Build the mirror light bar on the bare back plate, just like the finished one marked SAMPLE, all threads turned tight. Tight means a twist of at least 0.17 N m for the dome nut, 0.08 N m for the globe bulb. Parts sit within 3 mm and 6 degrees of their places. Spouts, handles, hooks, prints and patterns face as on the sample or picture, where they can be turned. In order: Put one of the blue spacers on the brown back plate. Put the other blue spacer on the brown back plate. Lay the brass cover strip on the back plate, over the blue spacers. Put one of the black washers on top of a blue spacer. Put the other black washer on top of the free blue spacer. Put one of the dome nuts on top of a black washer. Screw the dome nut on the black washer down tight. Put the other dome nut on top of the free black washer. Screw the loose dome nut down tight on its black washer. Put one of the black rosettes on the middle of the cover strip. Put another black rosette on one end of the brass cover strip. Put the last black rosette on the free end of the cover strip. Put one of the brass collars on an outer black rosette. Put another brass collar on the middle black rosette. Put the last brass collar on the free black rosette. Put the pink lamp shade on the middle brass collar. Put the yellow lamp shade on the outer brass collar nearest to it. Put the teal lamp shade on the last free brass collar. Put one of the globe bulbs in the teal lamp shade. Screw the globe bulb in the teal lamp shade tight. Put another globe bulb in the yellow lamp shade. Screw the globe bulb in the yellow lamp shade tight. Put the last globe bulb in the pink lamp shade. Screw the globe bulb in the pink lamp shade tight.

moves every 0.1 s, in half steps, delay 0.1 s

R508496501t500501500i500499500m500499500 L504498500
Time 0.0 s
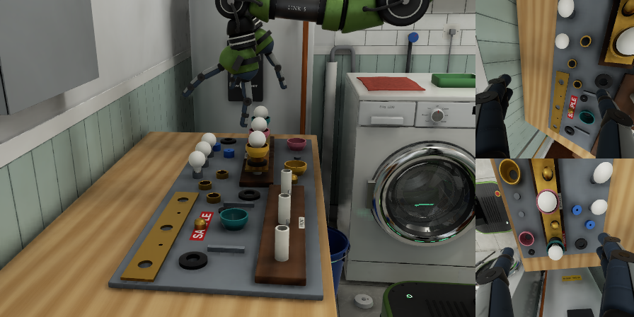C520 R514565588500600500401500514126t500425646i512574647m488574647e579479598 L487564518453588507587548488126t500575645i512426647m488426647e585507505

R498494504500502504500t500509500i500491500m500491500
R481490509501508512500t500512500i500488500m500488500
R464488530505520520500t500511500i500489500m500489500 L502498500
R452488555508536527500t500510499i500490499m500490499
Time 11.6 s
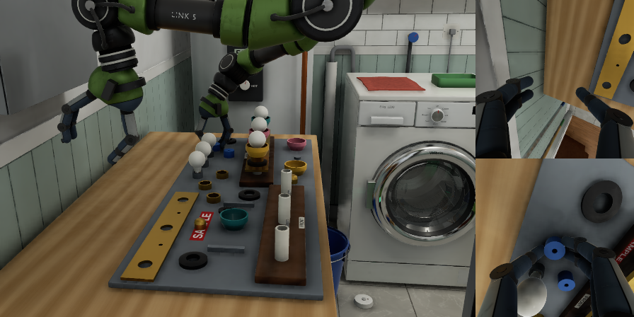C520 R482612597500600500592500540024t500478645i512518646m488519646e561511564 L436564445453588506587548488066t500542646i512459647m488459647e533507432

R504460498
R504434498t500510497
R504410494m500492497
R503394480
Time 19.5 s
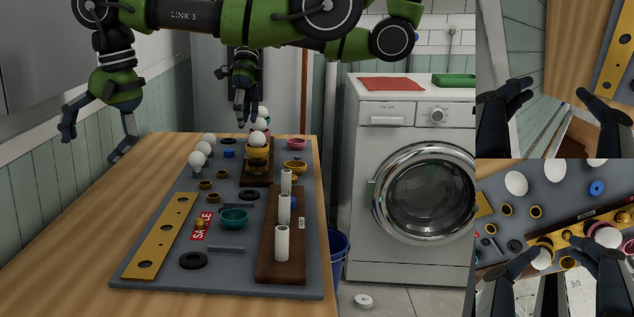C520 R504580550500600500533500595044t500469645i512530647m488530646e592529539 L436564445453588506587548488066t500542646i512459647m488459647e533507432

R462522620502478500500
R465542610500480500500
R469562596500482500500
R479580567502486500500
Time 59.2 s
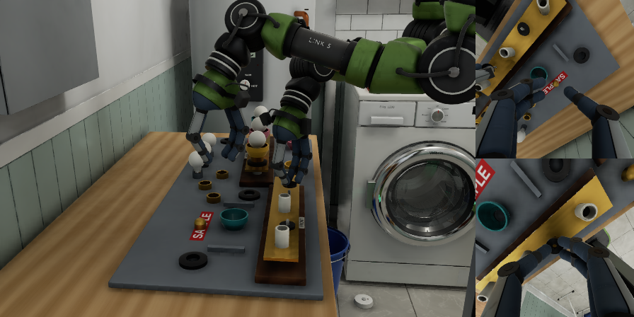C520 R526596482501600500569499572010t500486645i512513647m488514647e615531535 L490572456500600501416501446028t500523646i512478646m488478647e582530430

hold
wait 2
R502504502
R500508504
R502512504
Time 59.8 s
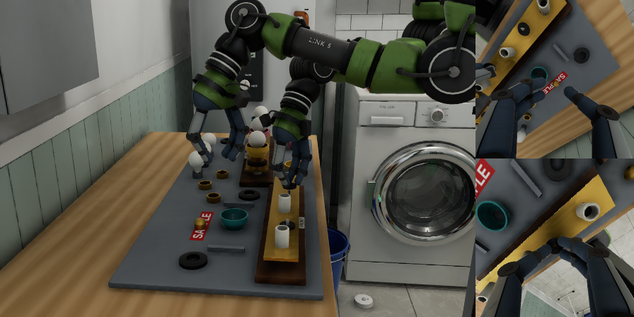C520 R526596482500600500569500573010t500486645i512513647m488514647e614531535 L490572456500600500416501446028t500523646i512478646m488478647e582530430

R500512502
R502514502
R502514500
R502518500
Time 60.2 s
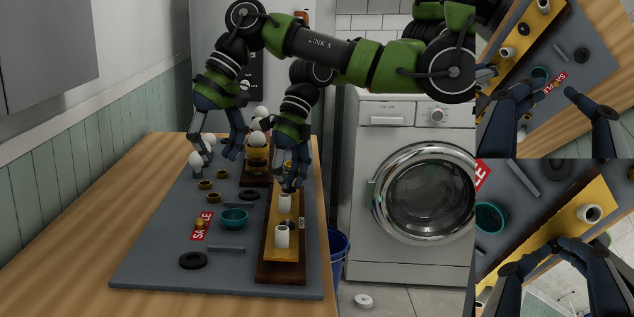C520 R526598483500600500569500573010t500486645i512513647m488514647e614531535 L490572456500600500416501446028t500523646i512478646m488478647e582530430

R502518500
R502512500
hold
R502502500
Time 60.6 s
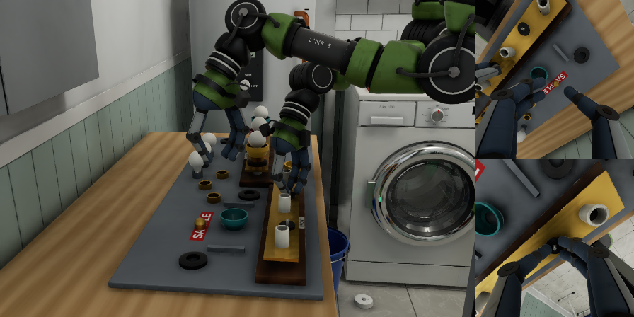C520 R526601483500600500569500573010t500486645i512513647m488514647e614531535 L490572456500600500416501446028t500523646i512478646m488478647e582530430

hold
hold
Ri500490496m500492497 L498510504500488500500t500504500i500496500m500496500
Rt500505497i500494497m500496498 L493522510500476500500
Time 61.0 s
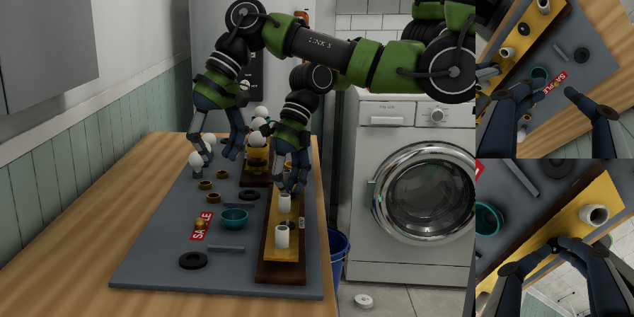C520 R526602483500600500569500573010t500486645i512513647m488514647e614531535 L490572456500600500416501446028t500523646i512478646m488478647e582530430

Rt500497499i500502498m500503499 L487540517500460502500
R502498500500498500500t500491500i500508499m500508500 L482554523500446500500
R502482500500496500500t500490501i500509500m500509501 L478566527500434500500
R502464504500490500500t500493501 L474572528500426500500
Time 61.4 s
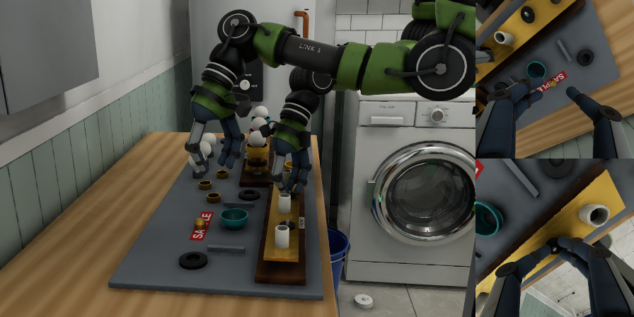C520 R526602483500600500569500573014t500484644i512515646m488516646e614531535 L488579458500600501430500429035t500527646i512474647m488474647e578529433

R503454510500472500500m500503500 L472576530498422500500
R505456518500450500500 L472574532500422500500
R505468522500432500500 L476570528500426500500
R504478524500422500500 L480562525500436502500
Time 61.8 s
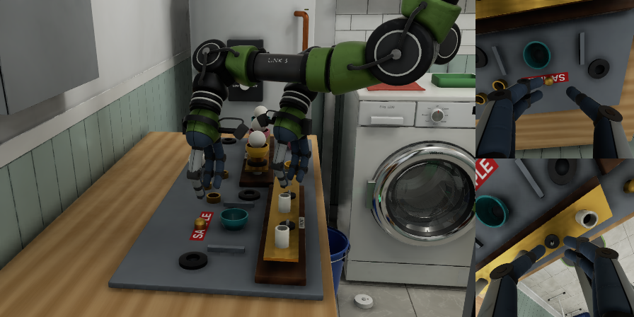C520 R527595484500600500556500583028t500477645i512522647m488522647e615531535 L483593464500600500470500404036t500527646i512474647m488474647e563524441

R504484526500418500500 L485550517498450502500
R506484526500418500500 L491536511500466500500
R506484526500418500500 L496520506500482500500
R506484526500418500500 L500508502
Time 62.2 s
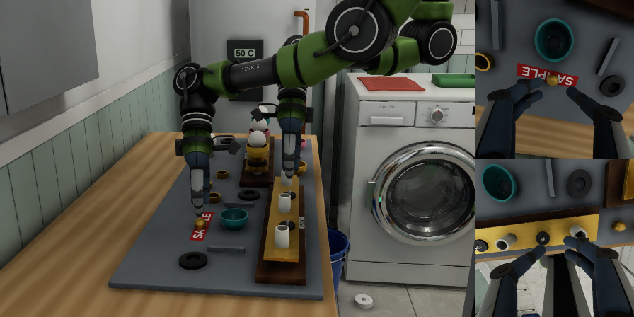C520 R527592489500600500510500599028t500477645i512522647m488522646e612531533 L479603468500600500504500400036t500527646i512474647m488474647e550516448

R506486526504418500500 L502500500500498500500
R506486526512420503500
R508486523523424510500
R509488521531430518500
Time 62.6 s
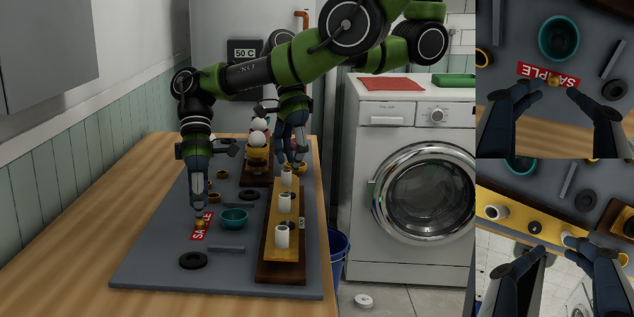C520 R528589494498600502460497592028t500477645i512522647m488522646e606531532 L479604468500600500507500400036t500527646i512474647m488474647e548515449

R511488519534432526500
R511488521532432530500
R510488523526430532500
R510488525520428529500
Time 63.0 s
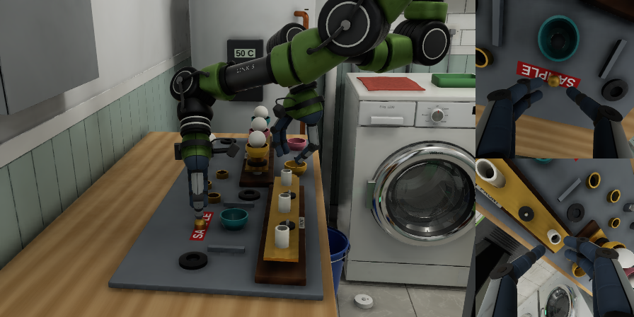C520 R529587498479596517427473563028t500477645i512522647m488522646e608531532 L479604468500600500507500400036t500527646i512474647m488474647e548515449

R510488527512424525500
R508486529509422519500
R508486531505420516500
R508486531501420512500
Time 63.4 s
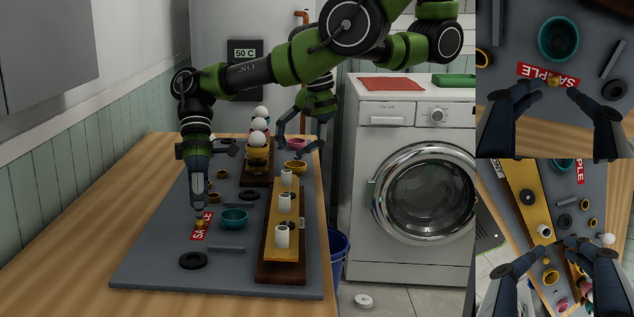C520 R530585503457589510413455521028t500477645i512522647m488522646e618531536 L479604468500600500507500400036t500527646i512474647m488474647e548515449

R508486531499420508500
R506486530500420504500
R506486530502418502500
R504486530502418500500
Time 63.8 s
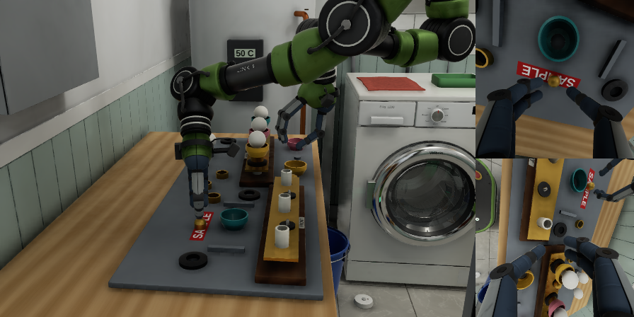C520 R531582508452587486416450477028t500477645i512522647m488522646e625530538 L479604468500600500507500400036t500527646i512474647m488474647e548515449

R504484528502418500500
R504484528502418500500
R504486528504418496500
R502486526511418493500
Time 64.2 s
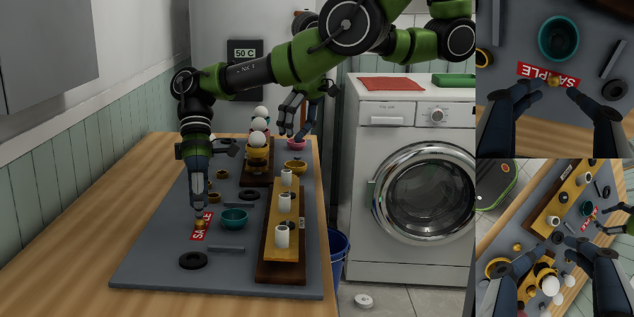C520 R531580514465587465439450439028t500477645i512522647m488522646e626530535 L479604468500600500507500400036t500527646i512474647m488474647e548515449

R502486524519420491500
R503484522525422492500
R505486522533426492500
R505486520540430495500
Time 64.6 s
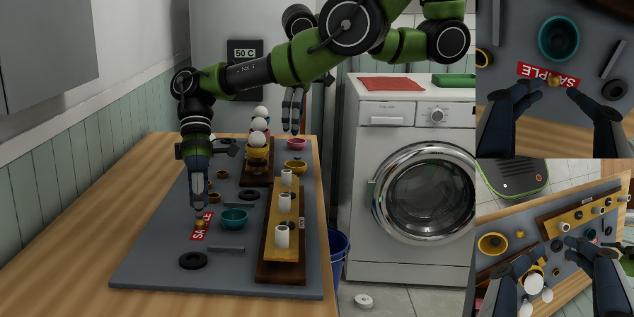C520 R532577518488591461475459412028t500477645i512522647m488522646e619531534 L479604468500600500507500400036t500527646i512474647m488474647e548515449

R505486518544432499500
R505486516546432505500
R505486516540430509500
R507486518533428510500
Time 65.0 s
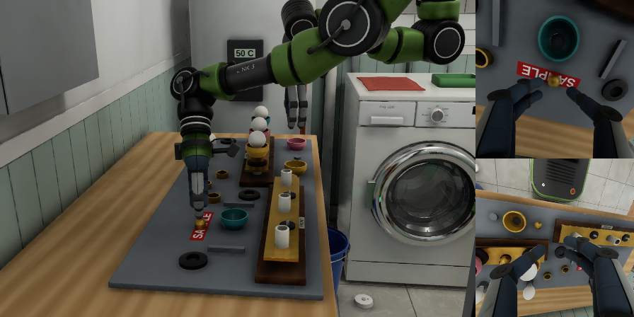C520 R533575523502599484516484403028t500477645i512522647m488522646e617531535 L479604468500600500507500400036t500527646i512474647m488474647e548515449

R507488520520430507500
R507490520510436505500
R505496518502450502500
R505500512500464502500
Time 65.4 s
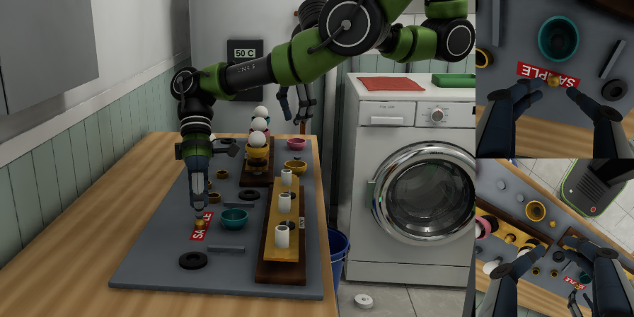C520 R534573527501600500557500418028t500477645i512522647m488522646e625530538 L479604468500600500507500400036t500527646i512474647m488474647e548515449

R504500506500480502500
hold
hold
hold
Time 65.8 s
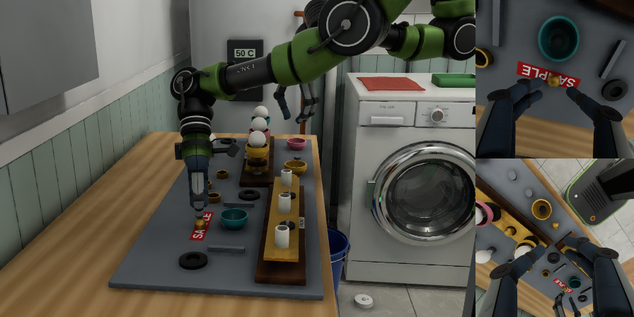C520 R534573529500600500570500428028t500477645i512522647m488522646e629529538 L479604468500600500507500400036t500527646i512474647m488474647e548515449

L502510498
L502522498
L502532498
L502534500
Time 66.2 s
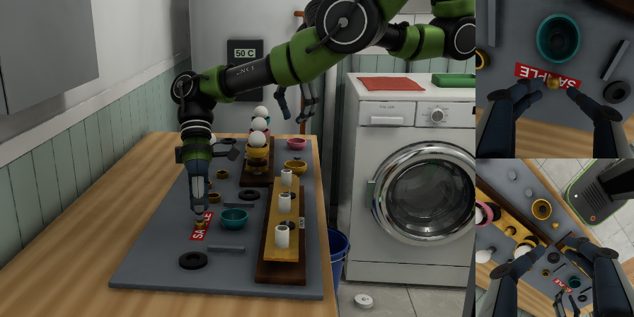C520 R534573529500600500570500428028t500477645i512522647m488522646e629529538 L479607468500600500507500400036t500527646i512474647m488474647e547514449

L502532500
L502526500
hold
L502504498
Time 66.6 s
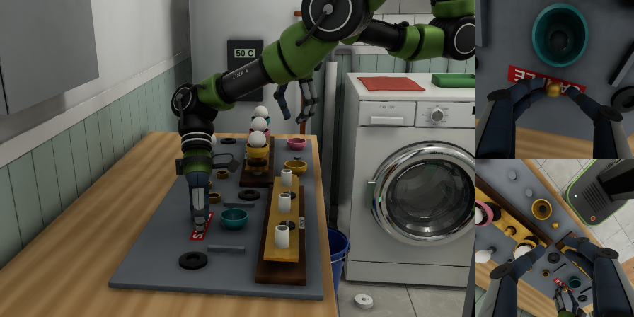C520 R534573529500600500570500428028t500477645i512522647m488522646e629529538 L479613468500600500507500400036t500527646i512474647m488474647e542509452

hold
hold
hold
Lt500496500i500504500m500504500
Lt500495500i500505500m500505500
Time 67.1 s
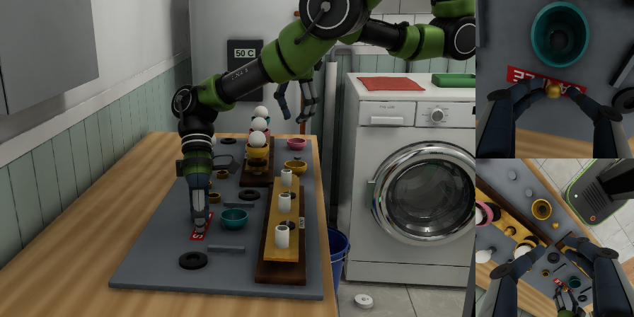C520 R534573529500600500570500428028t500477645i512522647m488522646e629529538 L479613468500600500507500400036t500527646i512474647m488474647e541508452

Lt500495500
Lt500495500i500505500m500505500
Lt500495500i500505500m500505500
Lt500495500i500505500m500505500
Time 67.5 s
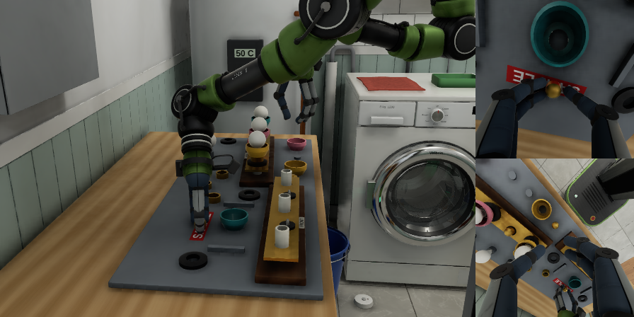C520 R534573528500600500570500428028t500477645i512522647m488522646e629529538 L479613468500600500507500400025t500522646i512480647m488480647e541508452

Lt500494500i500505500m500505500
L502500500502500500500t500494500i500505500m500505500
Lt500498500i500501500m500501500
Lt500494497i500503498m500503498
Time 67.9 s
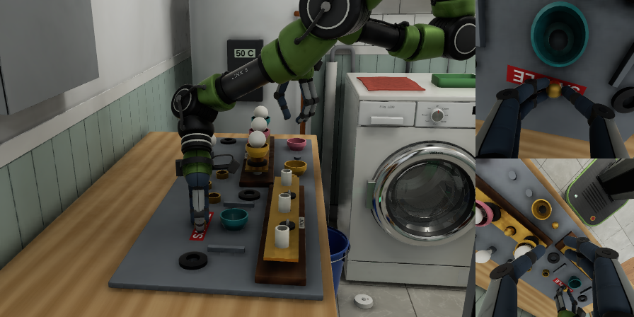C520 R534573528500600500570500428028t500477645i512522647m488522646e629529538 L479613468500600500507500400018t500519647i512484647m488484647e541508452

Lt500490495i500506497m500506497
Lt500488495i500508497m500508497
L502498500
L502492498
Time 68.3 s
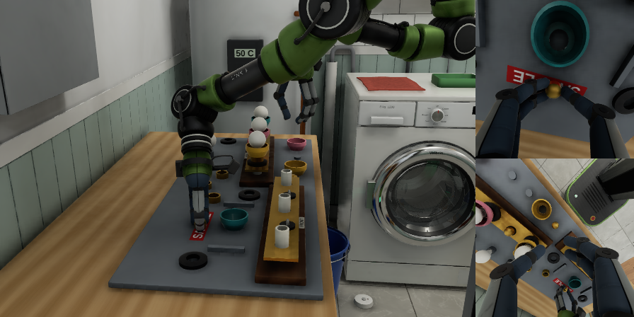C520 R534573528500600500570500428028t500477645i512522647m488522646e629529538 L479613468500600500507500400016t500517645i512484646m488484646e541508452

L502486498i500508497
L502482498t500491497i500509497
L504482498
hold
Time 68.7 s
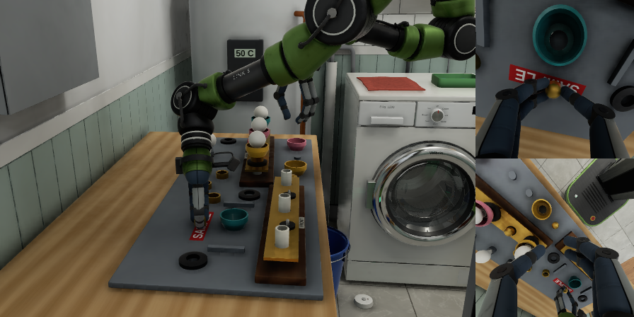C520 R534573529500600500570500428028t500477645i512522647m488522646e629529538 L479611468500600500507500400016t500516645i512484646m488484646e543510451

L504492498
hold
hold
hold
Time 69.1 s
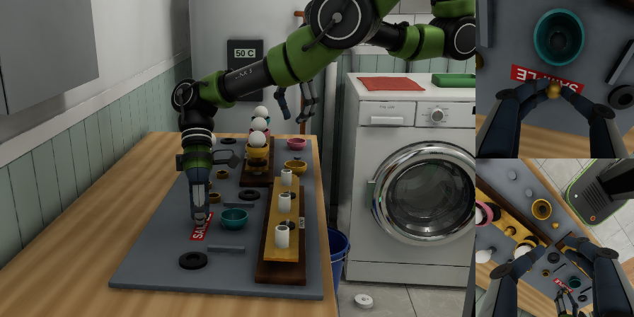C520 R534573529500600500570500428028t500477645i512522647m488522646e629529538 L479610468500600500507500400016t500517645i512484646m488484646e545512450

hold
R502490498e496492498 L502490500e496488502
R502476498e496476498 L502474500e496472502
R500458498e496460498 L500456500e498458502
R502442500e496454498 L502442498e504456498
R502438500e496452498 L502438498e506456496
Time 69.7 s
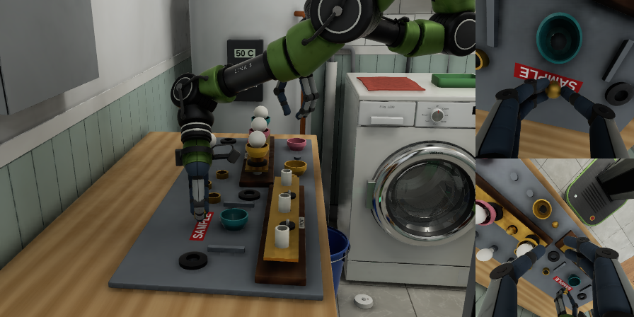C520 R534569528500600500570500428028t500477645i512522647m488522646e629526538 L479606468500600500507500400016t500517645i512484646m488484646e545509450

R502444500e496452498 L502442498e502454498
R502450498e496452498 L502448498e498450500
R502452498e496452500 L502450498e498450502
R502452498e498452500 L502452498e498450502
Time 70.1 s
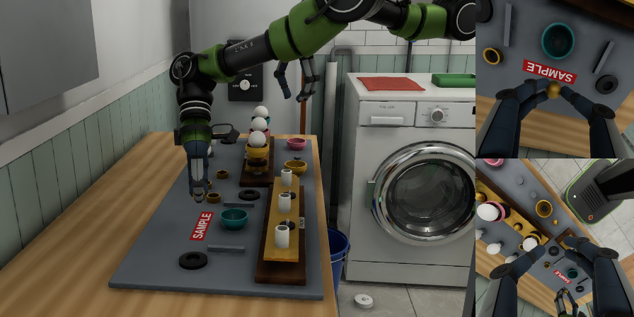C520 R534559529500600500570500428028t500477645i512522647m488522646e629517538 L479596468500600500507500400016t500517645i512484646m488484646e546501450

R502456500e498452500 L502456498e494448504
R502466500e500452500 L504466498e487440507
L502480500
R502492498
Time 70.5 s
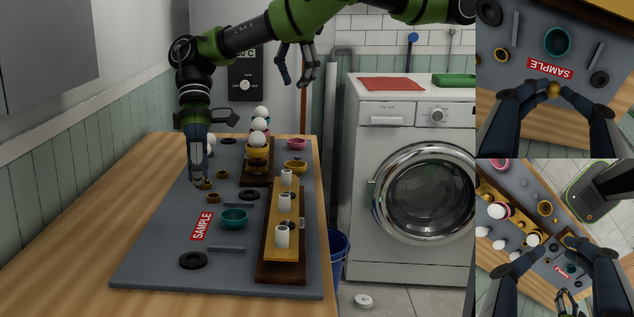C520 R534551529500600500570500428028t500477645i512522647m488522646e629508538 L479588468500600500507500400016t500517645i512484646m488484646e546491450

hold
hold
L502496498
hold
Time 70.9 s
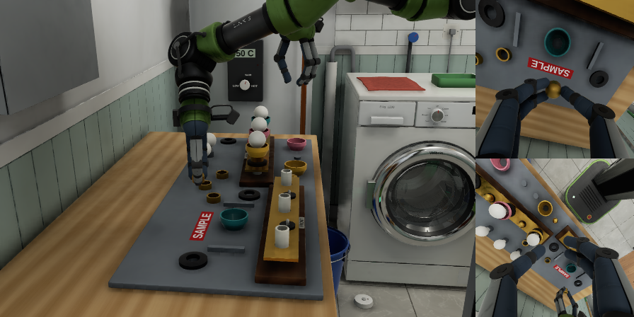C520 R534550529500600500570500428028t500477645i512522647m488522646e629507538 L479587468500600500507500400016t500517645i512484646m488484646e545489450

R502502498t500496500i500504500m500504500 L504496498500498500500
R502516498 L506498496500488500500
R502534500 L510500495500474500500
R502556500 L517500491500458500500
